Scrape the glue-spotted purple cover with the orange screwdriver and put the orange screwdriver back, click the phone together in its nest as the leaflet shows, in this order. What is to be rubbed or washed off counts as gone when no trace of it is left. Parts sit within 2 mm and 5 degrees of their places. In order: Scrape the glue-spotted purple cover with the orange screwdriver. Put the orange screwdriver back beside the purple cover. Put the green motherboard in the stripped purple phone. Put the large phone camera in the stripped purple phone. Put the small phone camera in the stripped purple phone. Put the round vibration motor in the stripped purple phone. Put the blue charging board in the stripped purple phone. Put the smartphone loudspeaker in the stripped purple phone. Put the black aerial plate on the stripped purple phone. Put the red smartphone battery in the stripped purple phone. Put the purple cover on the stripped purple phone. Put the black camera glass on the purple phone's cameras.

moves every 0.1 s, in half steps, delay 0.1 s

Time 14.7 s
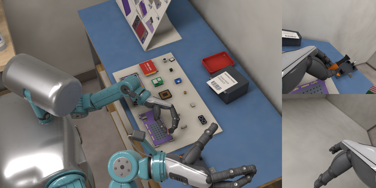C551 R532673358585485550551504414096t515488623i521606624m504606625e463725303 L502800455518547413402500480011t515466624i521441625m504441624e408817503

L495500511
L488500532500500500500
L483502546
L481502550
L480502548
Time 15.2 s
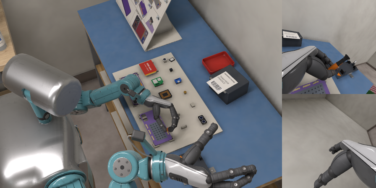C551 R532673358585485550551504414096t515488623i521606624m504606625e463725303 L500800461518547414402500479011t515466624i521441625m504441624e404815509

L480500548
L481500550
L482502551
L483502546
L486500539
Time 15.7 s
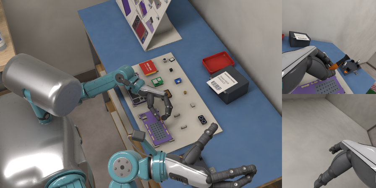C551 R532673358585485550551504414096t515488623i521606624m504606625e463725303 L494800474518547414402500479011t515466624i521441625m504441624e397813517

L492500523
L501502497
L511502473
L516500457
L519498450
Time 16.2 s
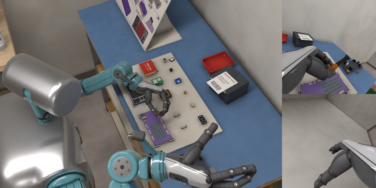C551 R532673358585485550551504414096t515488623i521606624m504606625e463725303 L494800474518547414402500480011t515466624i521441625m504441624e398813516

L519498450
L519500450
L519500450
L519500450i500514495m500505499
L520500452
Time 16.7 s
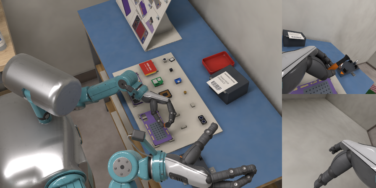C551 R532673358585485550551504414096t515488623i521606624m504606625e463725303 L499800461518547414402500480011t515466624i521441625m504441624e405815509

L516500460
L511500473
L502500496
L492500520
L484502540
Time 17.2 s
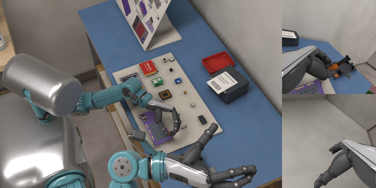C551 R532673358585485550551504414096t515488623i521606624m504606625e463725303 L502800455518547414402500480011t515466624i522442625m504440625e408815506

L481502547
L481500550
L481500550
L481502550
L481500550
